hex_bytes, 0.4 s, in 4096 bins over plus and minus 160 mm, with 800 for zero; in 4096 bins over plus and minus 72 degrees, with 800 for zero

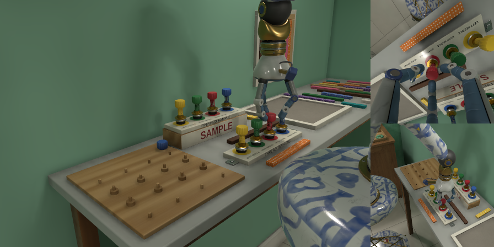R 210 235 759, 1 100 0, -95 1 31, 37, tips 0 -27 147, 23 13 147, -23 13 146. Base. Camera 314, -1 32 95, 100 4 0

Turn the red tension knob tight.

7F27FF8057F87FD300BC1800800800800800800800800800800800800
